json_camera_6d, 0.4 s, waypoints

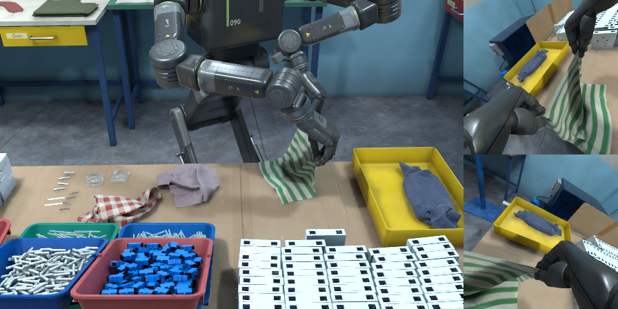R 218 2 1234, -3 76 65, 98 15 -13, 0, tips 14 43 125, 20 53 126, 4 49 127, -13 47 122, -28 49 109. L 212 -103 1416, -15 90 40, -86 -32 41, 0, tips 15 -42 125, 22 -52 126, 3 -47 125, -12 -47 121, -28 -49 109. Base. Camera 808, -1 -85 -53
{"right": {"position": [0.218, 0.002, 1.234], "rotation": [0.196, -0.638, 0.745, 0.980, 0.152, -0.128], "gripper": 0.000, "thumb": [0.014, 0.043, 0.125], "index": [0.020, 0.053, 0.126], "middle": [0.004, 0.049, 0.127], "ring": [-0.013, 0.047, 0.122], "little": [-0.028, 0.049, 0.109]}, "left": {"position": [0.212, -0.103, 1.416], "rotation": [-0.495, 0.279, -0.823, -0.855, -0.324, 0.405], "gripper": 0.000, "thumb": [0.015, -0.042, 0.125], "index": [0.022, -0.052, 0.126], "middle": [0.003, -0.047, 0.125], "ring": [-0.012, -0.047, 0.121], "little": [-0.028, -0.049, 0.109]}, "base": [0.000, 0.000, 0.000]}

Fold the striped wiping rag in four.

{"right": {"position": [0.243, 0.020, 1.246], "rotation": [0.197, -0.636, 0.746, 0.980, 0.150, -0.130], "gripper": 0.000, "thumb": [0.017, 0.064, 0.117], "index": [0.020, 0.037, 0.120], "middle": [0.005, 0.042, 0.123], "ring": [-0.013, 0.048, 0.122], "little": [-0.028, 0.049, 0.109]}, "left": {"position": [0.237, -0.085, 1.427], "rotation": [-0.496, 0.280, -0.822, -0.856, -0.318, 0.408], "gripper": 0.000, "thumb": [0.017, -0.062, 0.117], "index": [0.020, -0.040, 0.121], "middle": [0.004, -0.042, 0.123], "ring": [-0.012, -0.048, 0.121], "little": [-0.028, -0.050, 0.109]}, "base": [0.000, 0.000, 0.000]}
